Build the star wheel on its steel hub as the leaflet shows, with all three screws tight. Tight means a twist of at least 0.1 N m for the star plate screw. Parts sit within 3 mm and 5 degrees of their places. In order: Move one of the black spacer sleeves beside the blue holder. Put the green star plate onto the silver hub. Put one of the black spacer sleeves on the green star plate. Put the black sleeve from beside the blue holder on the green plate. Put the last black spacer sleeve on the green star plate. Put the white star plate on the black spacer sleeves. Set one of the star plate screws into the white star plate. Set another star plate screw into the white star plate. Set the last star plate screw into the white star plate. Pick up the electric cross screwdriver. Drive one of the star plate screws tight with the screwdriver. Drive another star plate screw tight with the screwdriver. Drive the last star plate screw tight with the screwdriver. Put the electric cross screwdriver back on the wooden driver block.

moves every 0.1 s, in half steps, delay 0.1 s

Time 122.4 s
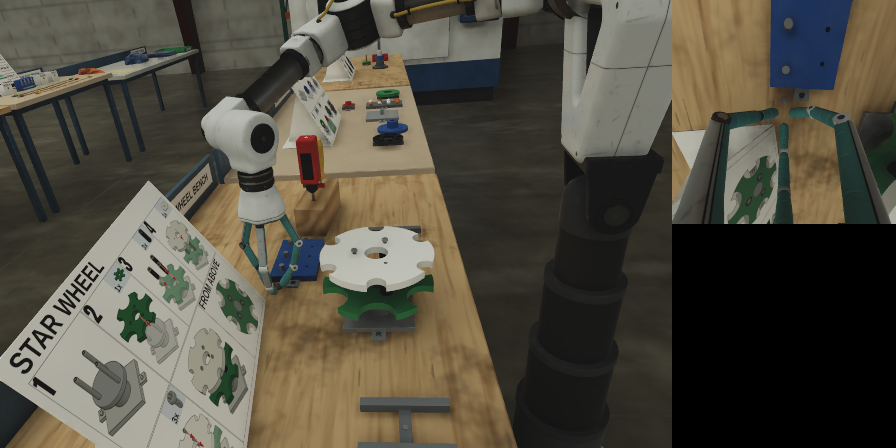C528 R460623430500600500584500445020t500483699i514508699m486508699e508514495

R504494511500564500500
R504498511500572500500
R504498511500570500500
R504502508500556500500
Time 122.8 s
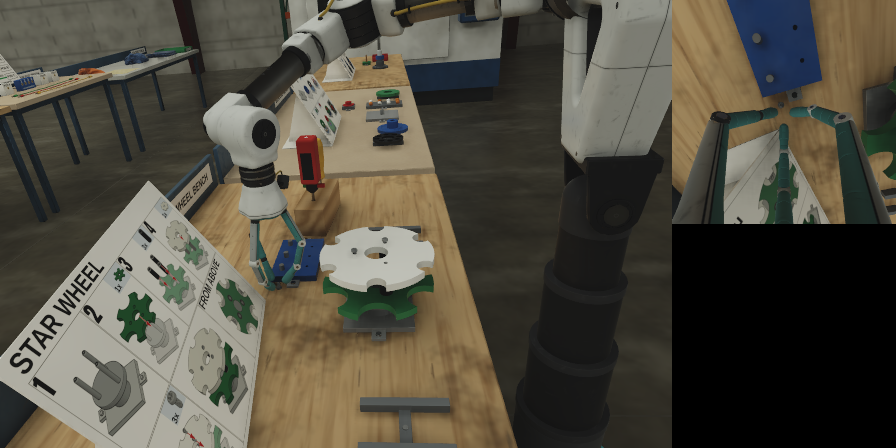C528 R460622432500600500558500419022t500483699i515508699m485508700e509514497

R504506505500540500500
R503510502
R502510501
R502508497500502500500
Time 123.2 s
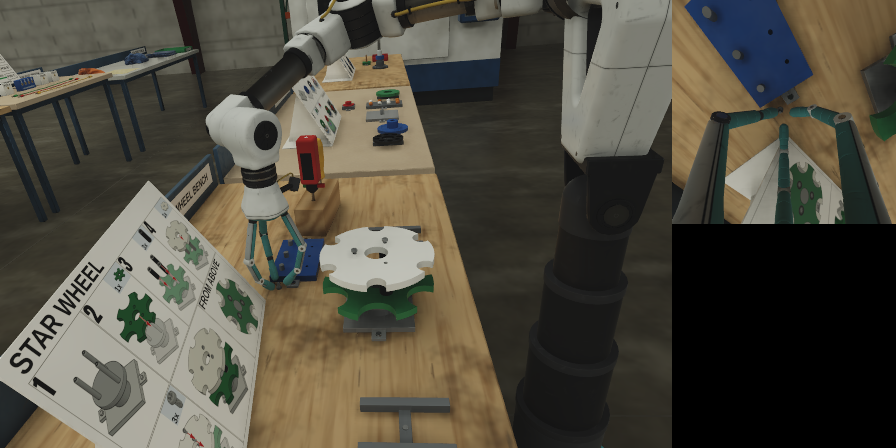C528 R461624433500600500538500408022t500483699i515508699m485508700e510514498

R503502492
R506500489
R506498489
R507498488
